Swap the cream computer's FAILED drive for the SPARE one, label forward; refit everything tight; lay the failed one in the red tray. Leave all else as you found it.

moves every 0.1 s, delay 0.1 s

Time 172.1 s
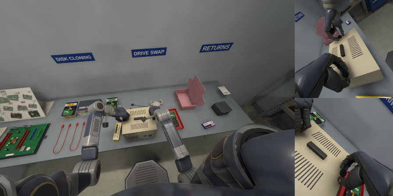C552 R508671337500600500466500594024t515527624i524566625m506566625r490540566l479539559e544633241 L454670330500600500408500460024t515472624i524434625m507434625r490459564l479461559e435631250 E490552

R502500500500452500500 L502500499500452501500r500501501
R502500499500451500500 L502500499500452501500r500501501
R502500499500453500500e545492549 L501500499500455500500
R501500499500455500500 L501500499501457500500
R501500499499457500500 L501500499501457500500
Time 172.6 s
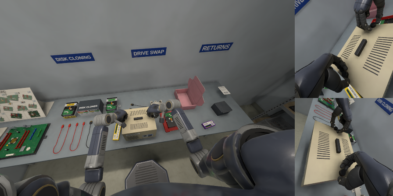C552 R508670338500600501406500535024t515527624i524566625m506566625r490540566l479539559e561632259 L453670330500600500471500404024t515473624i524434625m507433625r490459566l478461559e443633231 E490552

R500500499499458500500 L501500499500458500500
R500500499500457500500 L500500499500457500500
R500500499500456500500 L499500500500456500500
R500499499500455500500 L499500499500455500500
R499499499500451500500 L499500499500450500500
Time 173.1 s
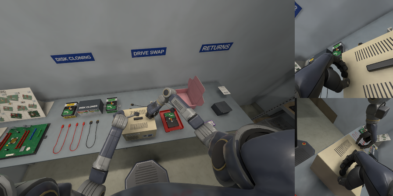C552 R508671337500600500411500454024t515527624i524566625m506566625r490540566l479539559e571620286 L454670330500600500550500413024t515473624i524434625m507433625r490459566l478461559e442633231 E490552

R499499499500446500500t500501500i500499500m500499500e475467550 L499500500500444500500i500501500m500501500
R499499500500442500500t500505500i500496500m500496500 L499500500500441500500t500497500i500504500m500504500
R499499500500442500500 L499499500499441500500
R499499499500459500500i500496500m500496500 L500499499499459500500i500504500m500504500
R500499498500483500500t500504500i500496500m500496500 L501499498499483500500t501497500i500504500m500504500
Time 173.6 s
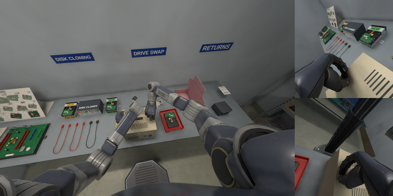C552 R508670337500600500493500400017t515531624i524563625m506563625r490540566l479539559e557604308 L454670330499600501600501498018t515470624i524438625m506436625r490459566l478461559e445629257 E490552

Rt500503499i499498499m500499499 Lm500499500
Rt501508498i499496499m500498499r500500497l500501498 Lt500497501m500499500
Rt501511496i499495498m500497498l501500497 Lt500501500m500502499
Rr500500497 Lt500494498i499504498m500506498r500500499l501500499
R500499499500508500500t502513495i499495498m500496498r500500497l501501497 L499500499500507499500t501492497i499505498r500500497l501499497
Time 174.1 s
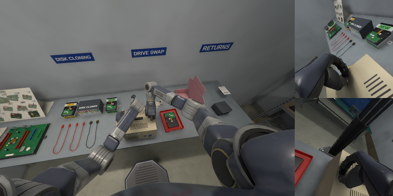C552 R508670337500600500500500400013t515533624i524562625m506561624r490540564l479539557e554603310 L454670330499600500600501505016t515469624i524439626m507437625r490459566l478461559e447627261 E490552

R501499498500530500500t502513496i499494498r500500497l501500497 L500500498500529499500t500494499i499504499
R501500497501550500500t502513496i499493498m500495498e533520477 L500500498500550500500t501493498i499504499r500500497
R501499497501557500500t502514496r500500497l500500498 L501500497501558500500t501491498i499504499m499504499r500500497l501500498
R501499497500557500500t503515495m500494498l500500498 L501500497501557500500t500489497i499505499m499505499l500500498
R500499498500553500500r500501497 L500500498500553500500t500488496i499506498m499506498r500500497l500500498
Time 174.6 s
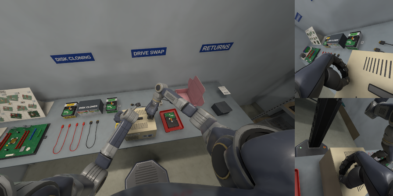C552 R508671337500600501432501426012t513533624i524561625m506561624r490540560l479539554e566611300 L454671329500600500577500437013t516467624i524440625m506439625r490459561l479460556e441632244 E490552

R500499498500548500500t505515495l500501498e513526453 L500500498500548500500t500487495i498508497m500507497r500499497l500500498
R500499497500545500500 L500500498501545500500l500499498
R500499497500543500500 L500500499501543499500r500499497l500499498
R499499497500542500500t505515495i498493498r499501499l500501499 L499500499501543499500t499487496l500499498
R499499497501542500500 L499499499501543500500
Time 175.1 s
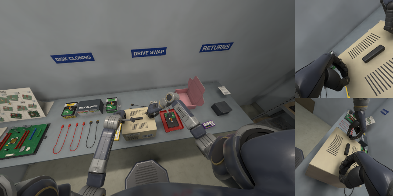C552 R509671337500600500400500506012t513534623i524561625m506561624r490541557l479540551e570626274 L454671329500600500501500400012t516468623i523441625m506440624r490458557l478459552e443633227 E490552

R499499497501543500500 L499499499500543500500r500499499l500499499
R498500497500545500500r500502499l500501500 L499499499500545500500
R498500498500548499500 L499499500501549500500t499489496i500506498m500504498
R498499497500551499500 L499499500501551499500t499486496i499507498m500506498r500499499
R498499497500548499500e469497471 L499499500500548499500e474492542
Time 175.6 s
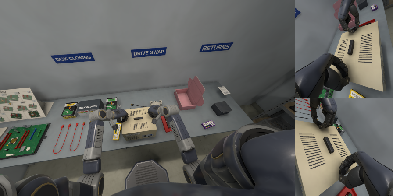C552 R509671337500600499440500580012t514534623i524561625m506561624r490543556l478542551e551633248 L454671330499600500424500435013t516468624i524441625m506440624r490458556l478458551e440633238 E490552

R498499498500542499500 L500499500500543500500t499485495i499507498
R498499498501539500500 L499499500500539501500
R498500498501532500500e525503520 L500499501500532501500
R498500498500524500500e550502543 L500499501500524500500
R499500498500520499500 L501499501500521500500
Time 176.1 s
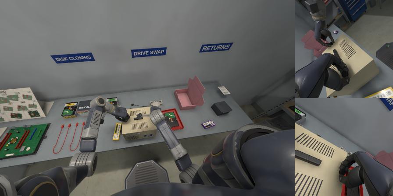C552 R509671337500600500508500600012t514534623i524561625m506561624r490543556l478542551e547633244 L454671330500600501400500501012t516467624i524441625m506440625r490457556l478458551e430628258 E490552

R499500499500519499500 L500499501500520501500
R499499499500519500500 L500499500500520501500
R499499499500520500500t505515495 L500499500500521500500
R499500499500529500500 L501499500500529500500t497486495m500507497
R499500500500538500500 L501499501500538501500
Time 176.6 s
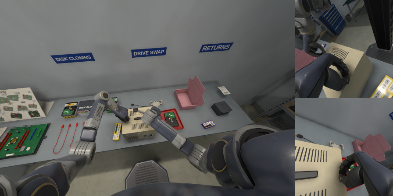C552 R509671337500600500546500589012t515534624i524561625m506560624r490543556l478542551e559631263 L454671330501600501408501540012t516467624i524441625m506440625r490457556l478458551e427623268 E490552

R499499500500544499500 L501499501500544501500
R499499500500551500500e468484546 L501499500500551501500
R499499500500549500500t503510497i499495498m500497499 L501499500500550501500t498491497i499505498m500505498
R499498500499529500500t501502500i500499500m500499500 L501499501500530501500t500498500i500501500m500501500
Rt500499500i500501500m500501500 Lt500501500i500499500m500499500
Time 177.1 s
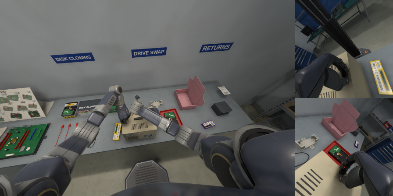C552 R508671337500600500597500526012t515534624i524562625m506561624r490543556l478542551e547625284 L454671330501600500468500595013t515467623i524440625m507439625r490457556l478458551e430611284 E490552

R499499499500501500500t500497500i500502500m500502500 Lt500503500i500498500m500498500
Rt500497500i500503500m500503500 Lt500504500i500497500m500497500
hold
Ri500502500 Lt500501500
R501499499m500501499
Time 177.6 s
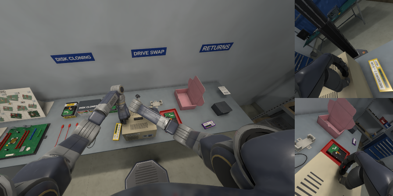C552 R508671337500600500597500523020t515530624i524565625m506564625r490543556l478542551e545624286 L454671330500600500471500596020t516471624i525436626m507435626r490457556l478458551e431610285 E490552

Li499500499m500500499
Rt500499500
R501500499500493500500t500498500m500501501r500500503l500499501 L500499498500493500500
R501500499500471500500m500501501r500499504l501498505 L500500498501471500500
R501500499500452500500m500501501r500496505l500498504 L500500498501452500500
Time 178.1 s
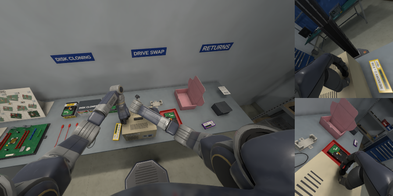C552 R508671337500600500594500533022t514529624i524566625m506565624r490543557l478542551e546625285 L454671330500600500462500592020t516471624i524436625m507435625r490457556l478458551e430610284 E490552

R500499497500450500500r500498506l501498506e532513464 L500499497500450500500
R500500497500454500500 L501499497500454500500
R500500498500458500500t501499500r500501503l501499504 L501499499500458500500i500498500m500499500r500501502l500501501
R501500499500462500500r500500502e494510441 L500500500500462500500t500501501r500504503l500500503
R501500499500465500500l500500501 L500500499500465500500t500502501i500498501m500498501r500502506l500501503
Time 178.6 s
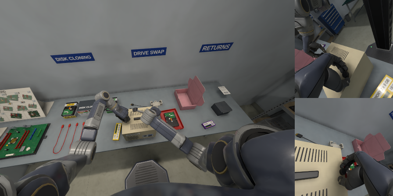C552 R508671336500600499535501594023t515527624i524566625m506566625r490541564l479539559e558631264 L454670330500600501404500529021t516471624i524435625m507435625r490458556l478459551e427622268 E490552

R501500499501466500500r500499501 L500500498500466500500r500501504l501502506
R501499500501466500500m500501500 L500500498500467500500r500500503
R501499500501466500500r500500501 L500499498500467500500r500499504l500500503
R502500500501466500500 L501500499500467500500l500500502
R503500500500462500500 L502500500500462500500
